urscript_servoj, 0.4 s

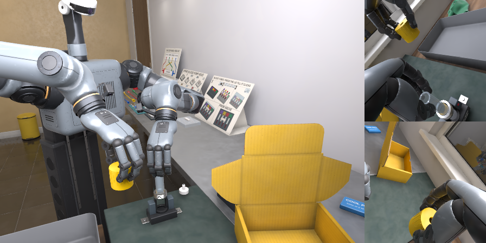R joints 126 94 -123 114 -91 49 -140, 533 -237 235, -1 0 -100, 100 6 -1, 37, tips 17 20 123, 26 71 124, 6 77 124, -14 68 121. L joints 56 35 -54 117 56 -71 23, 497 -88 155, 1 -2 -100, -49 87 -2, 16, tips 17 -29 123, 25 -62 125, 6 -61 124, -13 -56 121. Torso joints 663. Base. Camera 938 -558 496, -57 76 -30, 81 59 -4
servoj([2.1989, 1.6450, -2.1464, 1.9915, -1.5913, 0.8542, -2.4378]) # right
rq_move(156) # right
set_thumb([0.017, 0.020, 0.123]) # right
set_index([0.026, 0.071, 0.124]) # right
set_middle([0.006, 0.077, 0.124]) # right
set_ring([-0.014, 0.068, 0.121]) # right
servoj([0.9702, 0.6099, -0.9383, 2.0437, 0.9695, -1.2432, 0.3948]) # left
rq_move(212) # left
set_thumb([0.017, -0.029, 0.123]) # left
set_index([0.025, -0.062, 0.125]) # left
set_middle([0.006, -0.061, 0.124]) # left
set_ring([-0.013, -0.056, 0.121]) # left
set_torso([0.663])
set_base([0.000, 0.000, 0.0000])

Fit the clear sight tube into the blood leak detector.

rq_move(197) # right
set_thumb([0.020, 0.047, 0.115]) # right
set_index([0.027, 0.061, 0.122]) # right
set_middle([0.005, 0.063, 0.120]) # right
set_ring([-0.015, 0.066, 0.120]) # right
servoj([0.9512, 0.6066, -0.9567, 2.0351, 0.9456, -1.2229, 0.3888]) # left
rq_move(252) # left
set_thumb([0.018, -0.037, 0.121]) # left
set_index([0.025, -0.056, 0.123]) # left
set_middle([0.006, -0.058, 0.123]) # left
set_base([0.000, 0.000, -0.0003])
